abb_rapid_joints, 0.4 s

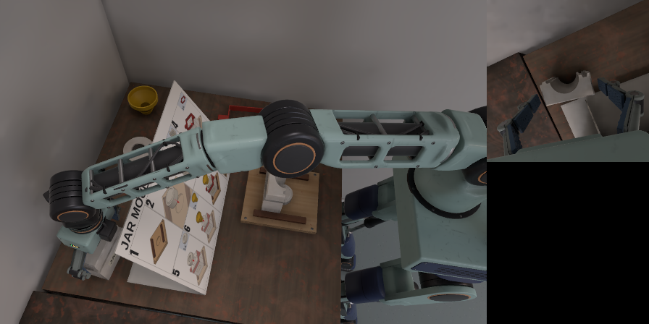R joints -11 77 14 34 -19 62 -150, 746 183 92, 15 -2 -99, -14 -99 -1, 129. Torso joints 366. Base. Camera 422 391 893, 3 -51 -86, -99 -14 4
MoveAbsJ [-11.5,76.6,14.3,34.0,-19.1,62.4,-150.1], vmax, fine, tool0;
g_MoveTo 128.7;
Set_torso [365.8];
Set_base [0.0,0.0,0.0];

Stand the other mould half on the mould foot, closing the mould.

MoveAbsJ [-11.4,76.6,14.3,34.4,-19.2,62.0,-150.0], vmax, fine, tool0;
